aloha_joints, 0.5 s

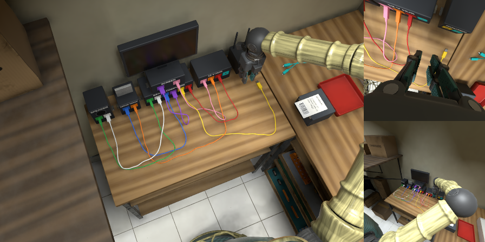R joints 140 39 25 100 -53 -62 29, 750 -348 161, -1 1 -100, 1 -100 -1, 23. Torso joints 534. Camera 206 136 1320, 36 -13 -92, -36 -93 -1
[2.449, 0.684, 0.442, 1.747, -0.930, -1.086, 0.508, 0.21, 0.534]

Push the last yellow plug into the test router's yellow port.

[2.424, 0.795, 0.352, 1.741, -1.020, -1.039, 0.425, 0.21, 0.534]
